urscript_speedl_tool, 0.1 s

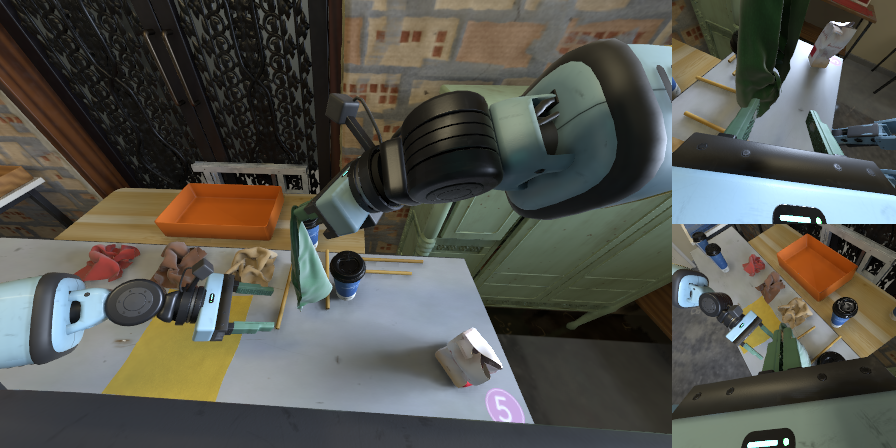R -46 226 253, -67 64 37, 48 0 88, 2. L -142 450 204, 85 50 17, 20 -1 -98, 66. Base. Head 3 45. Camera 628, 0 71 71, 100 0 0

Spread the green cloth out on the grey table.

speedl(in_tool([0.000, 0.000, 0.000, 0.00, 0.00, 0.00]), a=5) # right
rq_move(243) # right
speedl(in_tool([0.072, 0.000, 0.032, -0.15, 0.04, 0.17]), a=5) # left
rq_move(176) # left
set_base([0.000, 0.000, 0.00])
set_head([0.00, 0.00])
